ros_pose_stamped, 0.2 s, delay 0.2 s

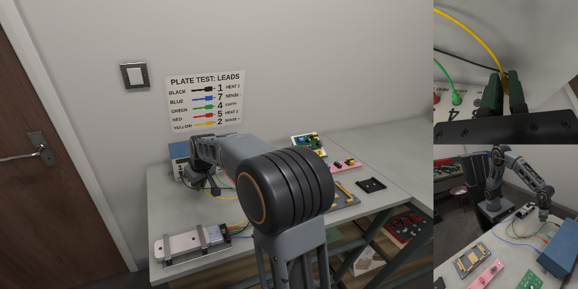R 530 90 74, 19 10 -98, -46 89 0, 12. Base. Camera 26 146 586, 80 -19 -56, -24 -97 0
pose: {position: {x: 0.5299, y: 0.0900, z: 0.0741}, orientation: {x: -0.237, y: 0.965, z: 0.027, w: 0.106}}
gripper: {position: 0.0118}
base: {forward: 0.0000, left: 0.0000, turn_left: 0.000}

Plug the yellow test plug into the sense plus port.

pose: {position: {x: 0.5814, y: 0.0986, z: 0.0619}, orientation: {x: -0.047, y: 0.993, z: 0.003, w: 0.111}}
gripper: {position: 0.0000}
base: {forward: 0.0002, left: 0.0000, turn_left: 0.000}
